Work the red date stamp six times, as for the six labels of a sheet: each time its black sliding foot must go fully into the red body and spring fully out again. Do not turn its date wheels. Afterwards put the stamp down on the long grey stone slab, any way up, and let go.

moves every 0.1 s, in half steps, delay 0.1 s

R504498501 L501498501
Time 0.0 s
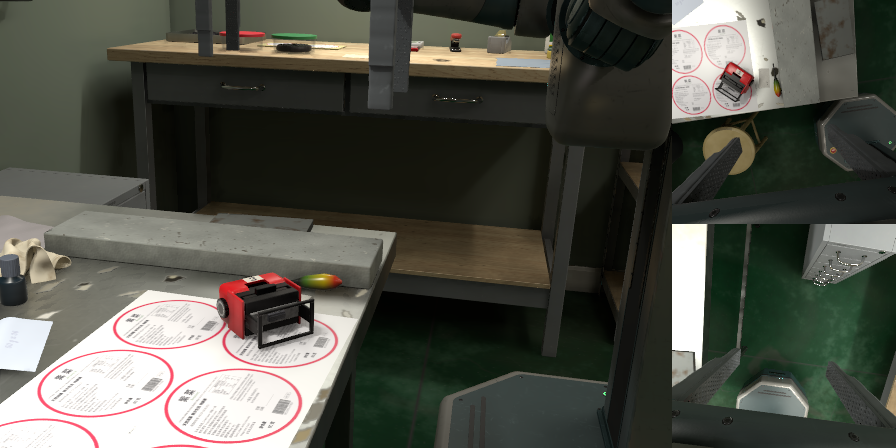C518 R449531589500600500521500598128e515497630 L516530451500600500521500598128e588458405

L492506491500490500500
L474518478500476500500
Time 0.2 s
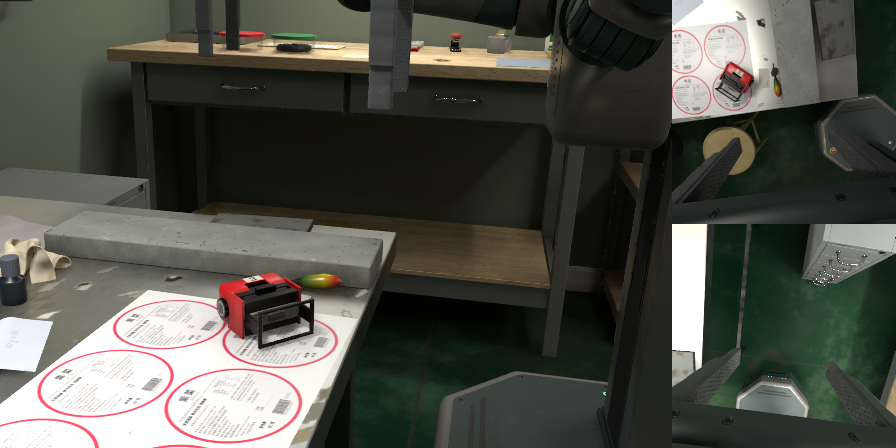C518 R449531589500600500521500598128e515497630 L516530451500600500521500598128e588458405

L453536462500464500500
L436550448500458500500
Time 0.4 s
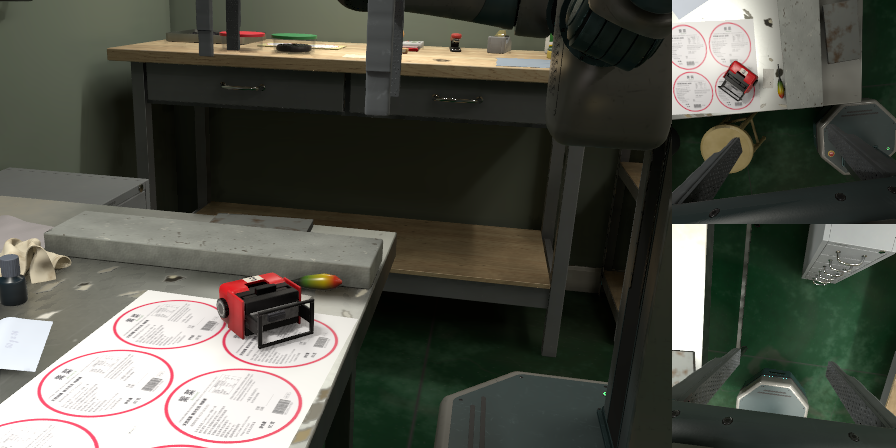C518 R449531589500600500521500598128e515497630 L514532449500600500513500599128e587458405

L426562441499454501500
R501498501 L425568439499454501500
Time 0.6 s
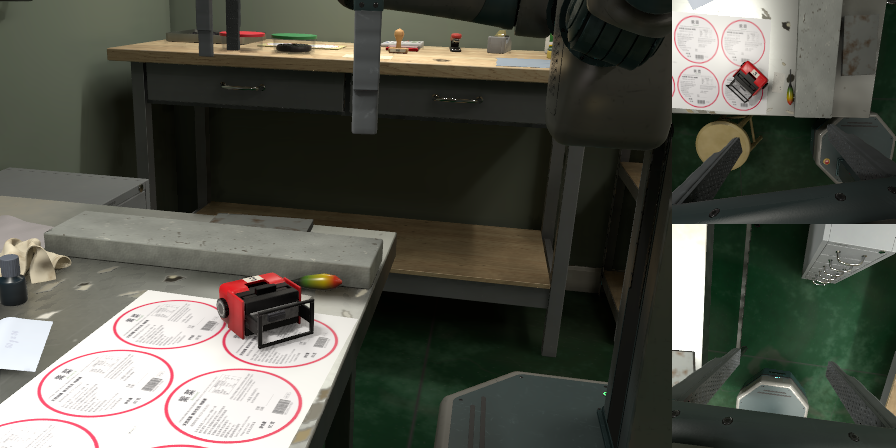C518 R449531589500600500521500598128e515497630 L508536444501600501500499600128e584459405

L428574442499454501500
L430580445499454501500
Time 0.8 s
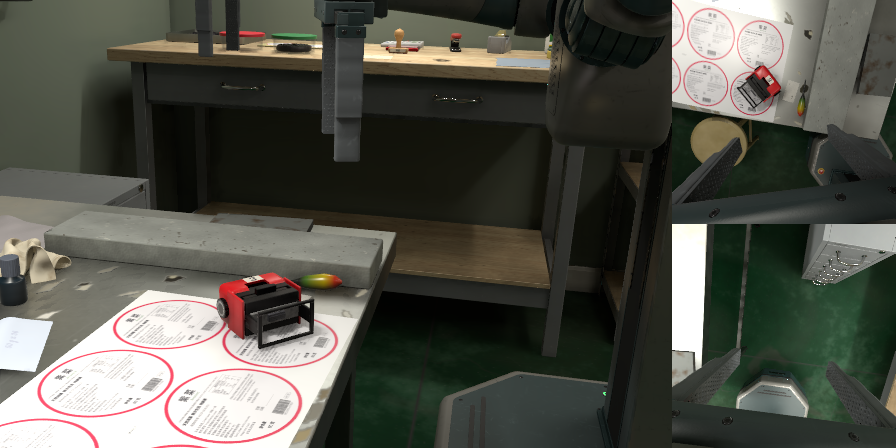C518 R448531589500600500521500598128e515497630 L501543439501600500487500599128e579461405

L436588448499454501500
L442594451497454503500
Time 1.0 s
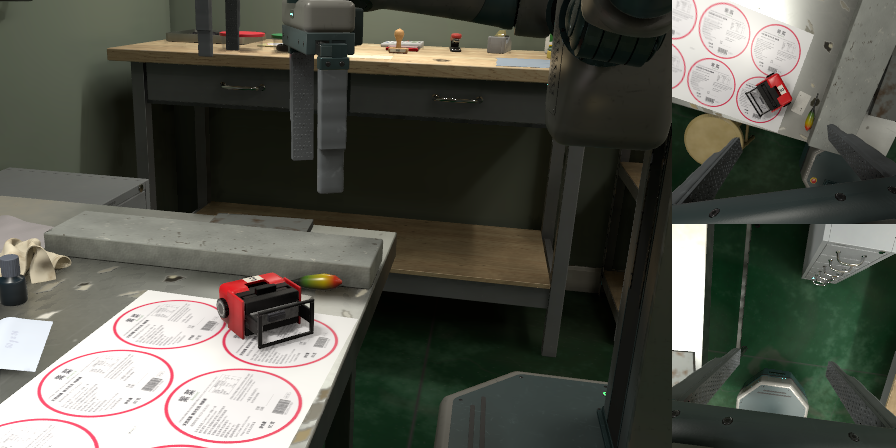C518 R448531589500600500521500598128e515497630 L495550434501600500473500596128e574464404

L453592460499454504500
L461586468499456504500
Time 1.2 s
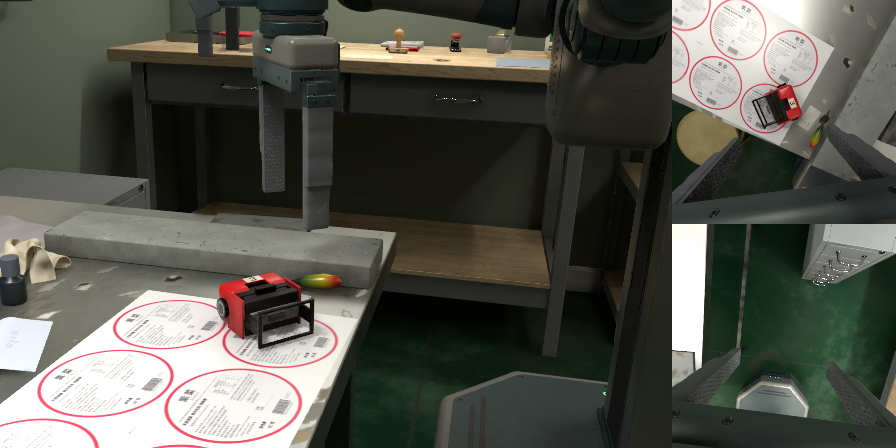C518 R448531589500600500521500598128e515497630 L490558430501600500460500592128e569467404

L472570477500464503500e462530501
L482552487e469524502
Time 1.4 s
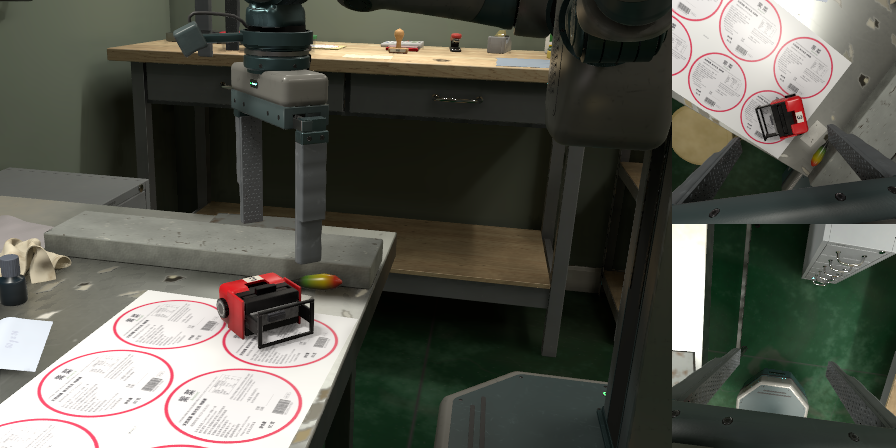C518 R448531589500600500521500598128e515497630 L487566427501600500449500586128e565471403

L490532493
L497514497499498501500
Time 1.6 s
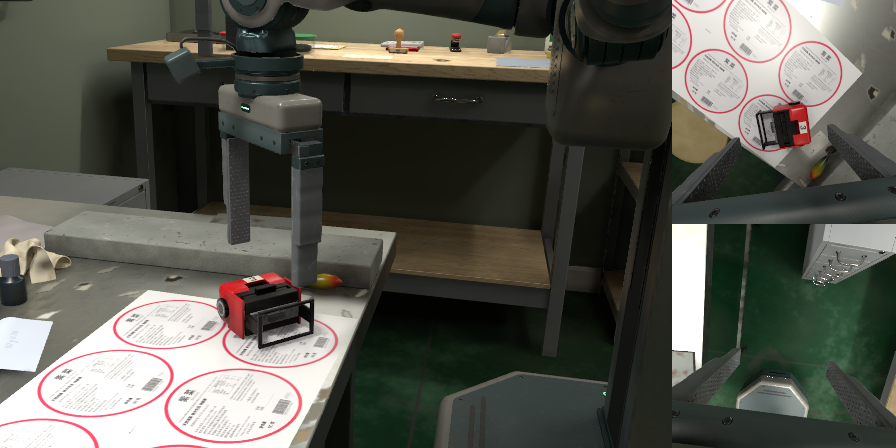C518 R448531589500600500521500598128e515497630 L485570426501600501444500583128e562473404

hold
hold
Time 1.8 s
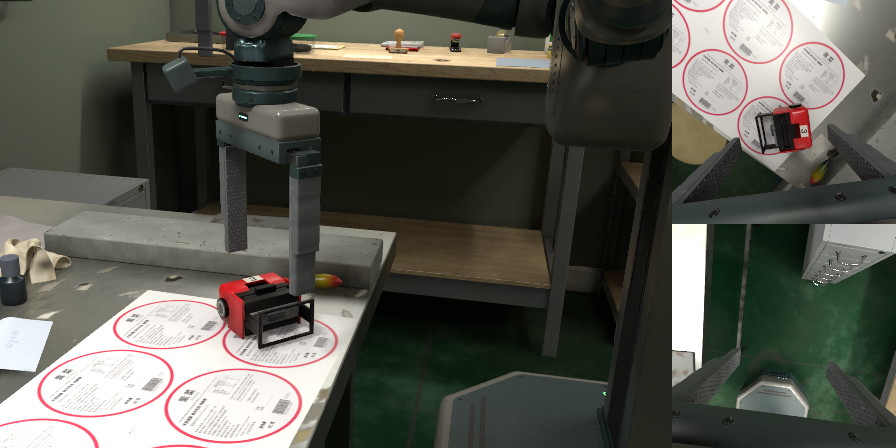C518 R448531589500600500521500598128e515497630 L484572426500600500443500582128e562474404

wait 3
L504496501
L506494503
hold
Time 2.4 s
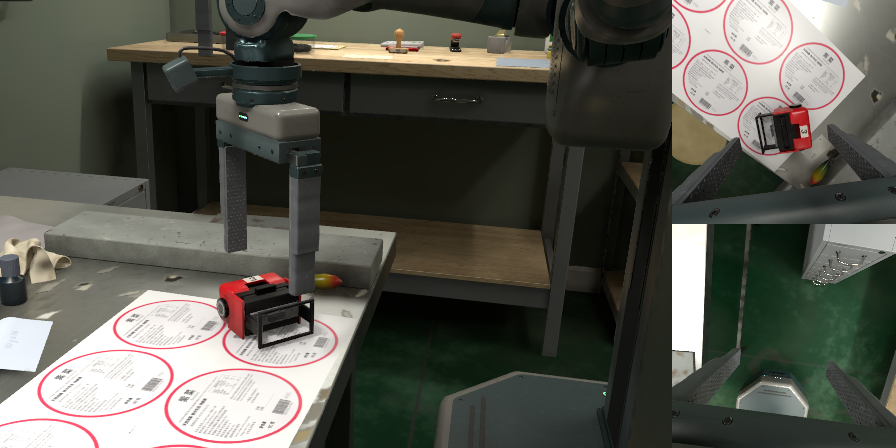C518 R448531589500600500521500598128e515497630 L484572426500600500443500582128e562474404

hold
hold
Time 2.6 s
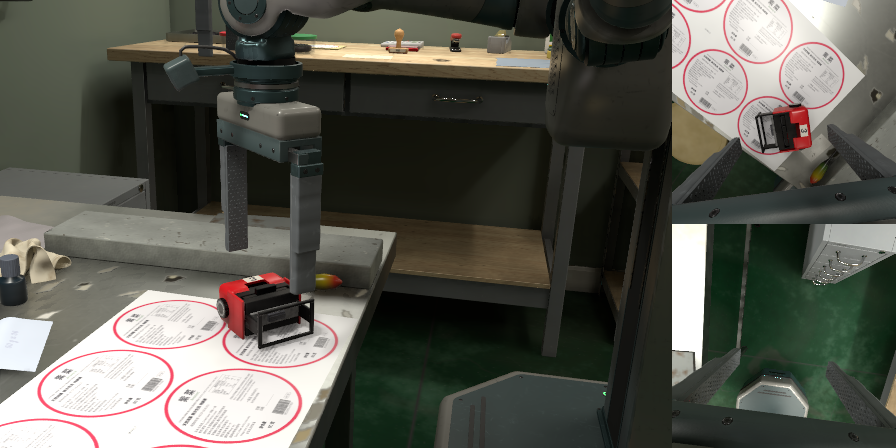C518 R448531589500600500521500598128e515497630 L485571426500600500443500582128e562474404

L501516501
L501534501500498500488
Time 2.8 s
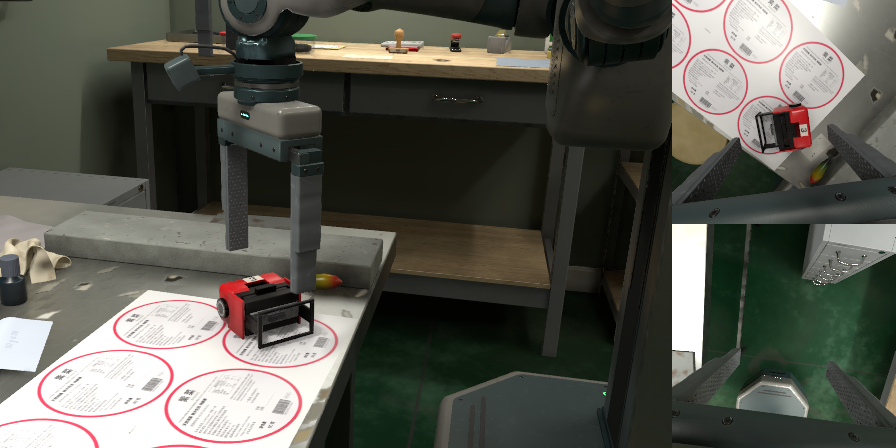C518 R448531589500600500521500598128e515497630 L485571426500600500443500582128e562474404

L501546501
L503544500500498500485
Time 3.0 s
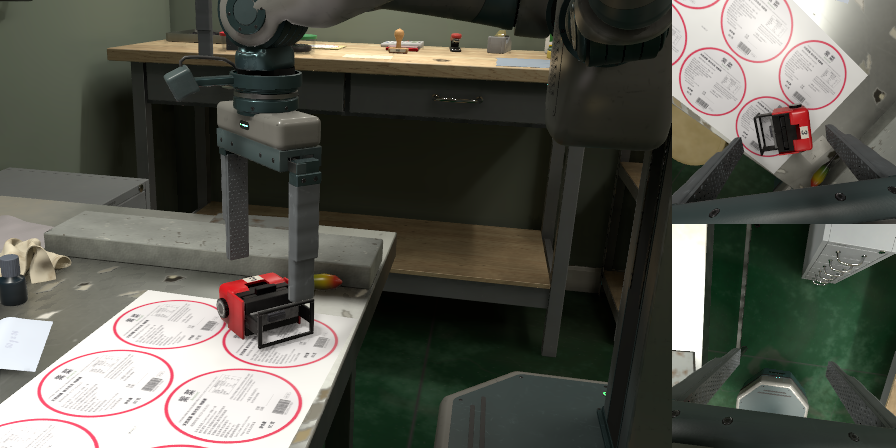C518 R449531589500600500521500598128e515497630 L485575426500600500443500582116e561475403

L501530501
L503518500
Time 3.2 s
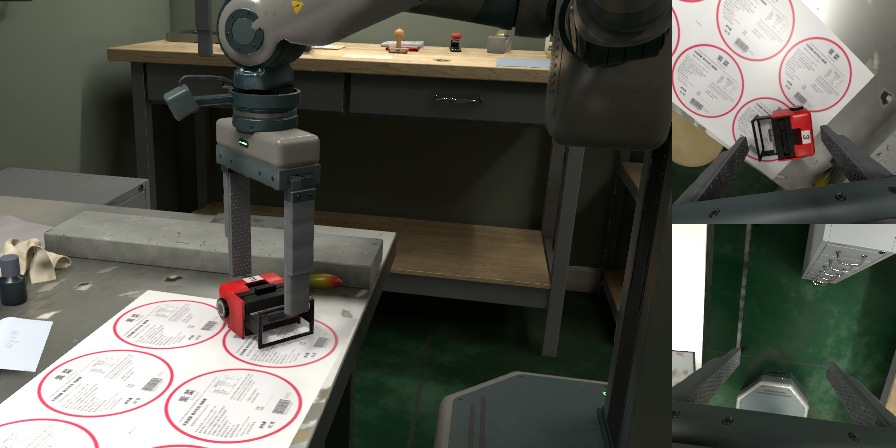C518 R448531589500600500521500598128e515497630 L485579426501600500442500582108e560477403

hold
hold
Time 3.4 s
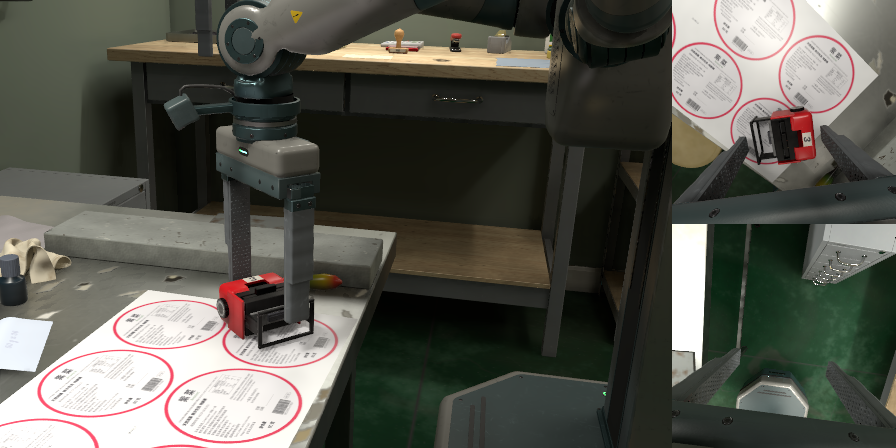C518 R448531589500600500521500598128e515497630 L484580426501600500442500582108e559478403

hold
L503498503500500500460
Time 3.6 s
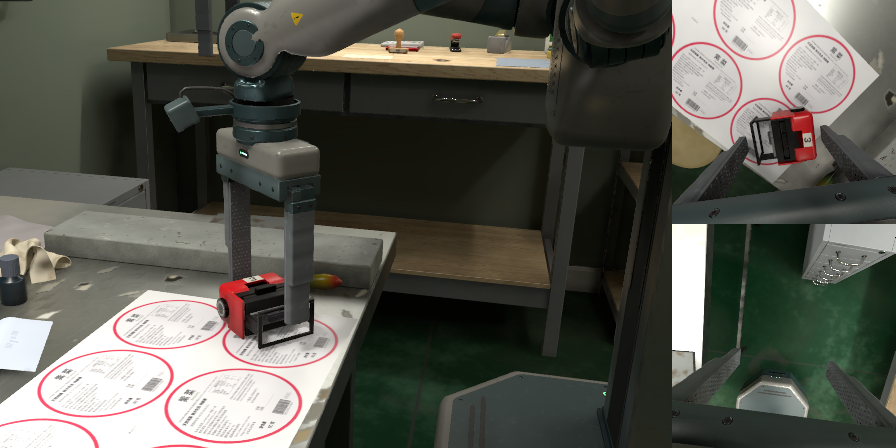C518 R448531589500600500521500598128e515497630 L485581426501600500442500582108e559478403

L503498503500500500460
L504498501499500501460
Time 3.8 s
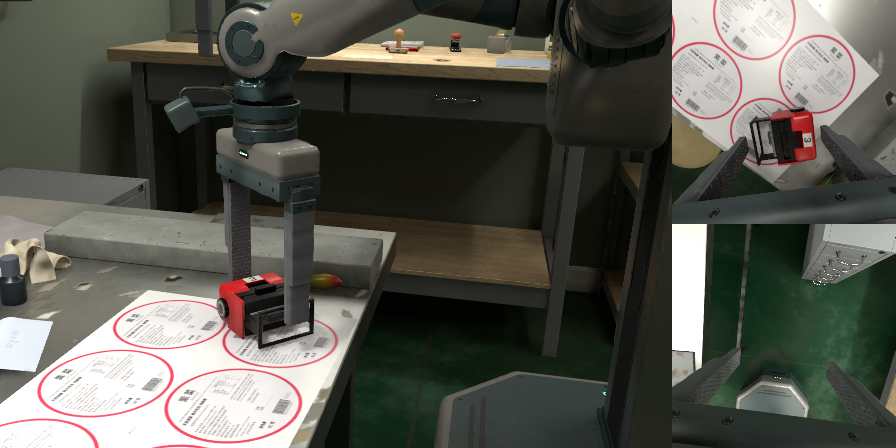C518 R448531589500600500521500598128e515497630 L484581426501600500442500582093e559478403

L503496500499500501490
L503496500501500501490
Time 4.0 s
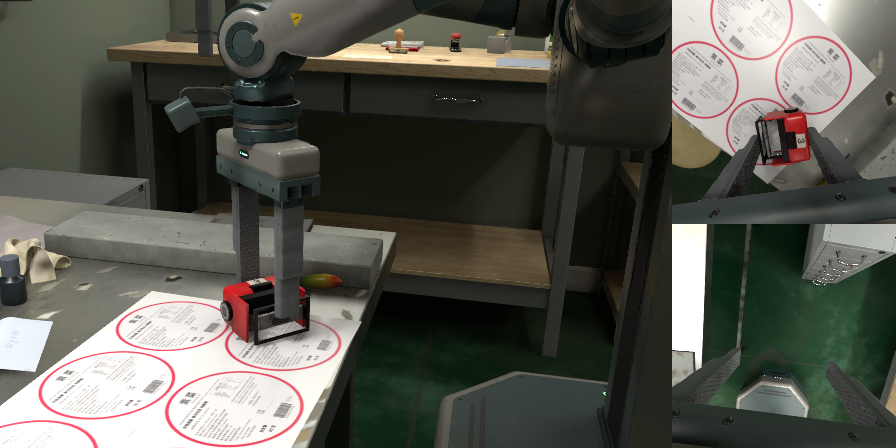C518 R448531589500600500521500598128e515497630 L485581426500600500442500582071e559478403

L503498500500500500490
L503498500500500500490
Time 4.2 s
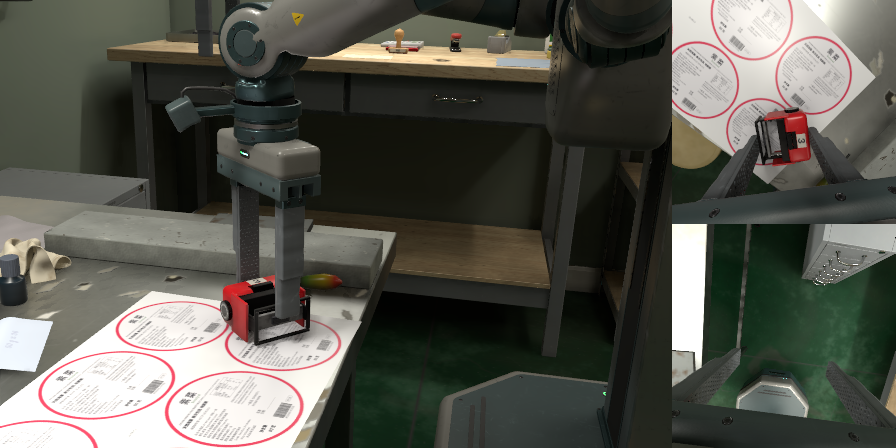C518 R448531589500600500521500598128e515497630 L485581426500600500442500582072e559478403

L501496501500502500490
hold
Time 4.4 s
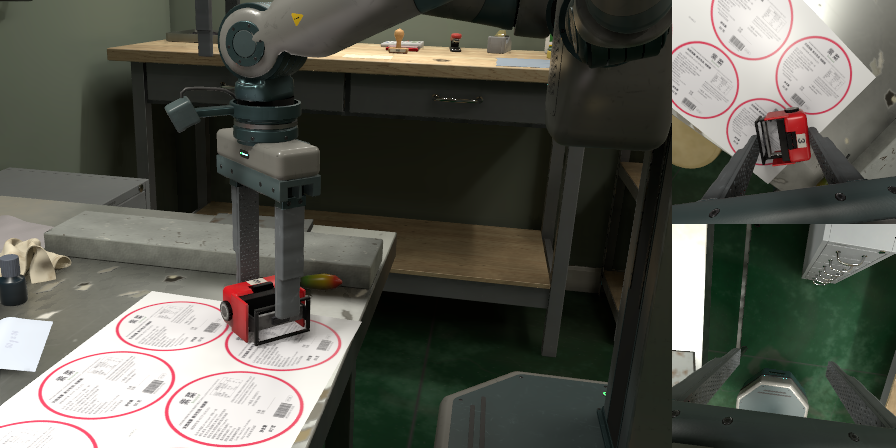C518 R448531589500600500521500598128e515497630 L485581426500600500442500582072e559479403

L501496501500500500490
L504496501
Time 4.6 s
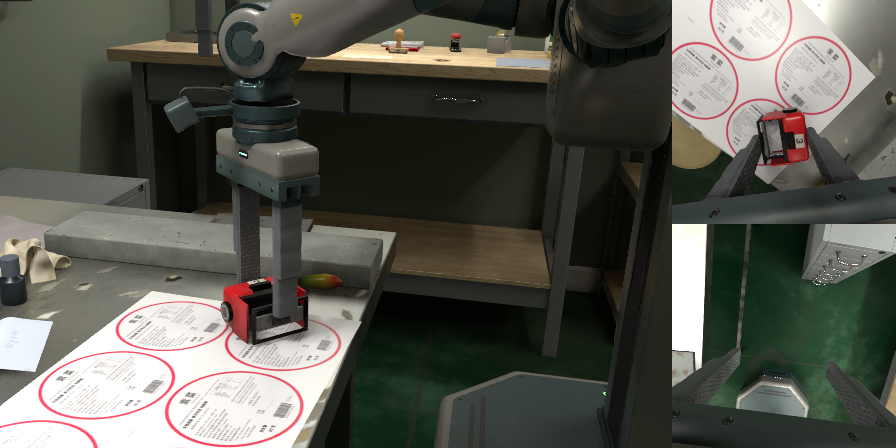C518 R448531589500600500521500598128e515497630 L484581426500600500443500582067e559479403

hold
hold
hold
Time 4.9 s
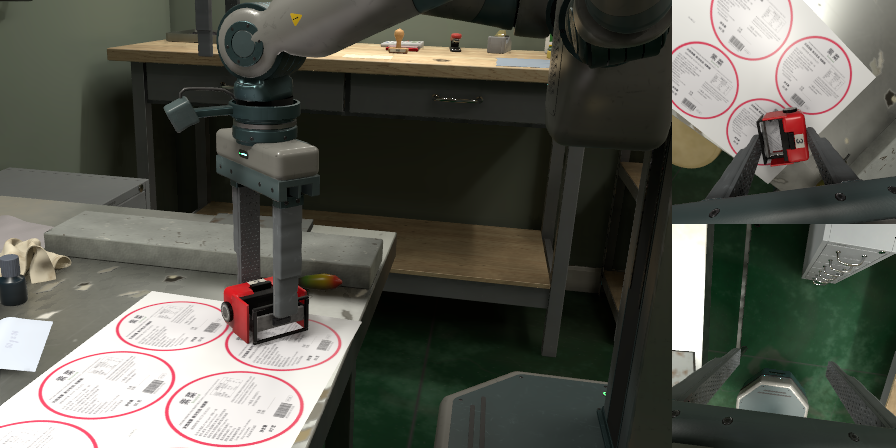C518 R448531589500600500521500598128e515497630 L485581426501600500443500582066e559479403

L503498500499500501527
hold
hold
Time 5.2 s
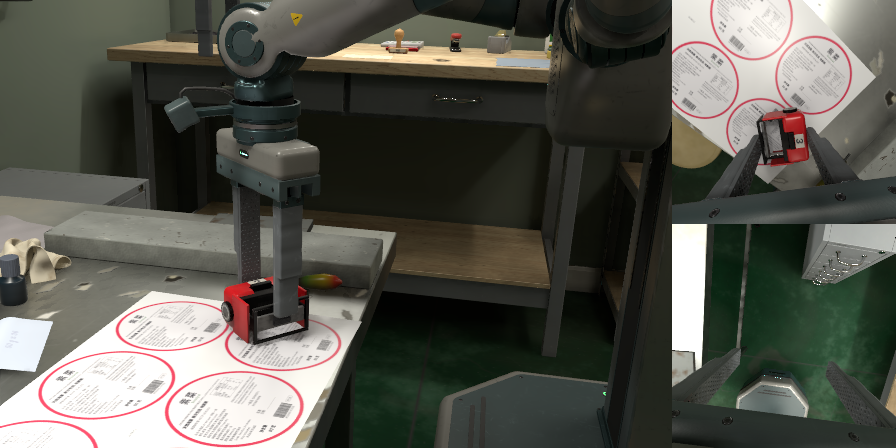C518 R448531589500600500521500598128e515497630 L485581426501600500443500582078e559479403

hold
hold
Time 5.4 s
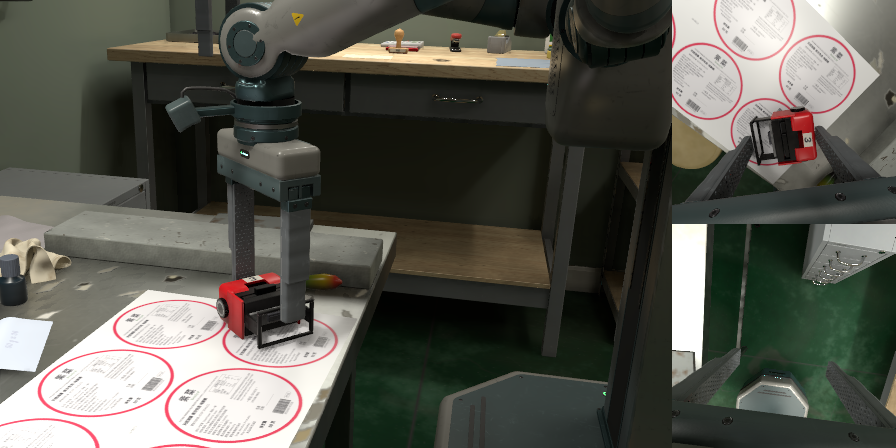C518 R448531589500600500521500598128e515497630 L485581426500600499443501582093e559478403

L501496501501500501463
hold
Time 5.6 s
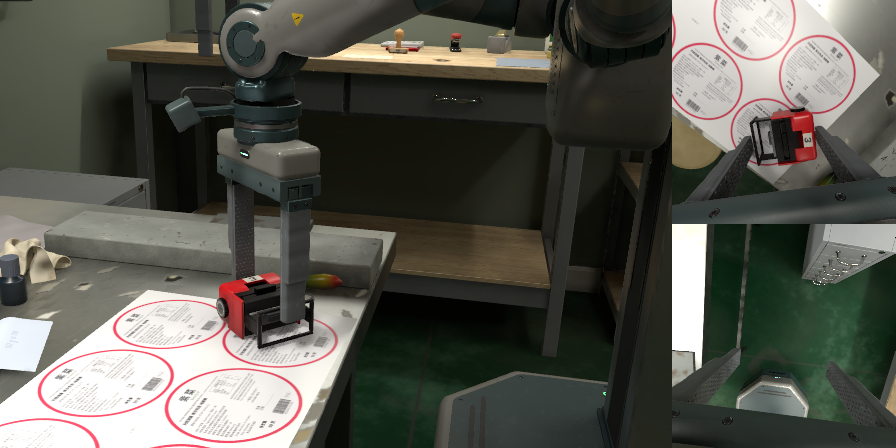C518 R448531589500600500521500598128e515497630 L484581426500600499443501582092e559478403

hold
L504496501500500500500
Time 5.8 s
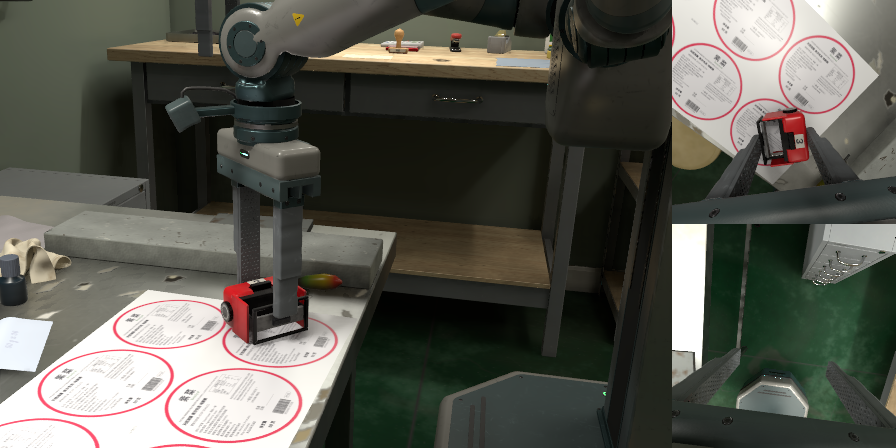C518 R448531589500600500521500598128e515497630 L484581426500600500443500582066e560479403

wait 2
L503496500500500500527
hold
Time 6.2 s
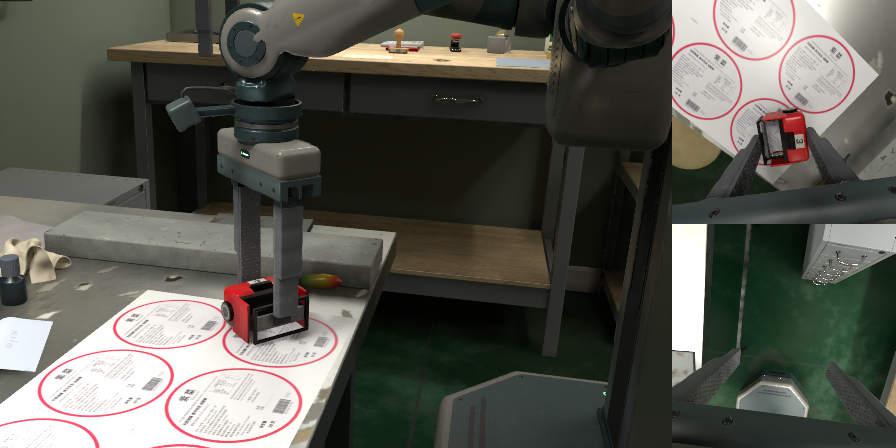C518 R448531589500600500521500598128e515497630 L484581426500600500443500582066e560479403

hold
hold
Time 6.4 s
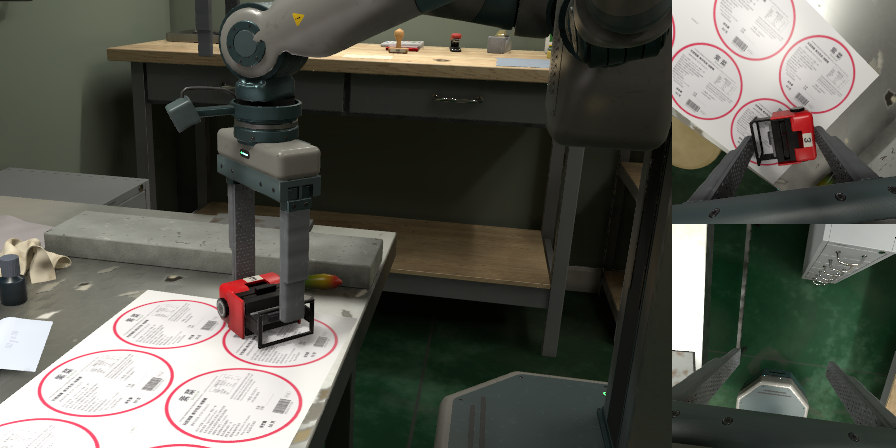C518 R448531589500600500521500598128e515497630 L484581426500600500443500582093e560479403

L504498501500500500463
hold
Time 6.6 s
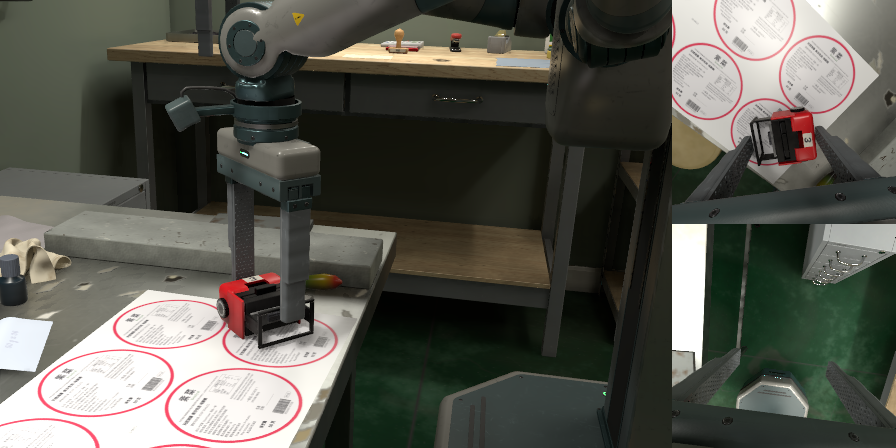C518 R448531589500600500521500598128e515497630 L484581426500600500443500582093e560479403

hold
hold
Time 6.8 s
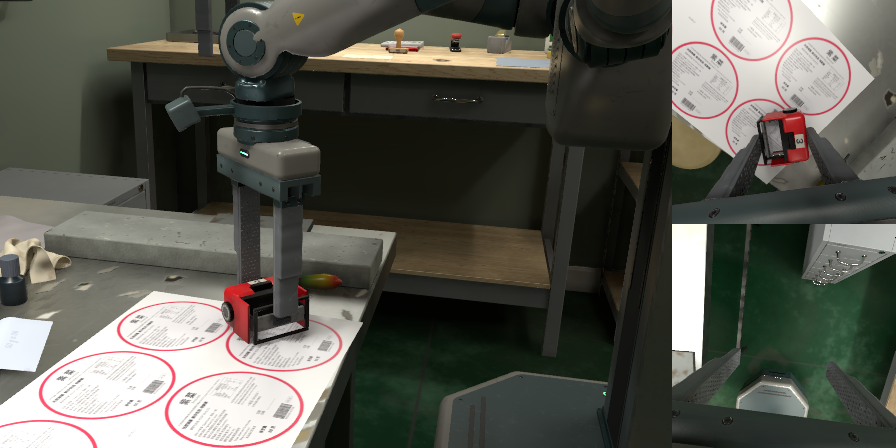C518 R448531589500600500521500598128e515497630 L485581426500600500443500582066e560479403

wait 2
L501498501500500500527
hold
